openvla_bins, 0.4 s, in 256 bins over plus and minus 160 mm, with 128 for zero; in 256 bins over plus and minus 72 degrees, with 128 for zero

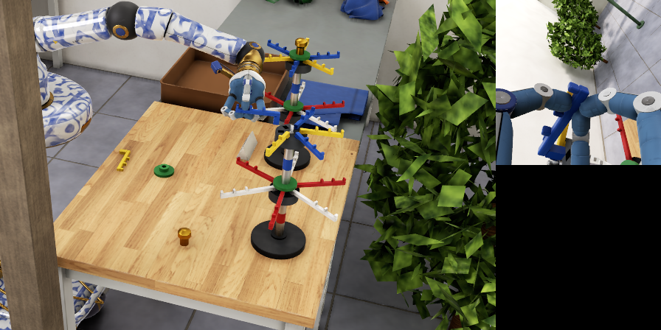R -8 -115 1584, -6 64 -76, -8 76 64, 5, tips 0 -15 132, 7 6 130, -5 6 131. Base. Camera 1132, 7 -83 -55

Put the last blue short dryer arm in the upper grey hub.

131 131 124 127 128 128 0 128 128 128 128 128 128 128 128 128 128 128 128
